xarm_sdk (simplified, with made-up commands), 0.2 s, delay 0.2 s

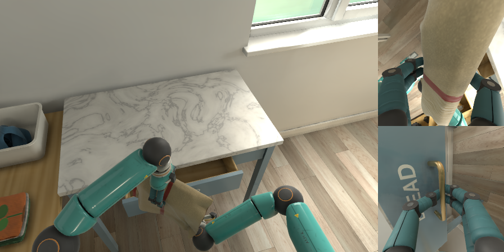R 588 31 739, 81 4 -59, -59 -4 -81, 0, tips 0 -5 144, 12 6 145, -12 6 145. L 534 120 1001, 7 -3 -100, 81 -58 8, 64, tips 0 43 146, 12 -37 146, -12 -40 147. Base. Camera 135 124 1748, 65 -14 -75, -21 -98 0
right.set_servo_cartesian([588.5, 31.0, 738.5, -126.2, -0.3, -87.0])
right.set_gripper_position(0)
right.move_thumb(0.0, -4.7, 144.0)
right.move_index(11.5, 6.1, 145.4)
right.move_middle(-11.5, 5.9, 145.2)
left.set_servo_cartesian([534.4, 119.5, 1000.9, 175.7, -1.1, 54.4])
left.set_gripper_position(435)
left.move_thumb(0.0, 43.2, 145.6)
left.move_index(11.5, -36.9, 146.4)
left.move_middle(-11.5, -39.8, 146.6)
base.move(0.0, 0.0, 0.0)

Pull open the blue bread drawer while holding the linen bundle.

right.set_servo_cartesian([500.5, 28.2, 740.1, -128.2, -0.4, -86.7])
right.move_thumb(0.0, 16.3, 130.9)
right.move_index(11.5, -10.0, 137.0)
right.move_middle(-11.5, -9.4, 137.2)
left.set_servo_cartesian([576.6, 101.5, 998.5, 172.6, -0.9, 75.2])
left.set_gripper_position(335)
left.move_thumb(0.0, 32.2, 144.6)
left.move_index(11.5, -27.9, 145.4)
left.move_middle(-11.5, -29.5, 145.4)
base.move(0.2, 0.1, 0.0)
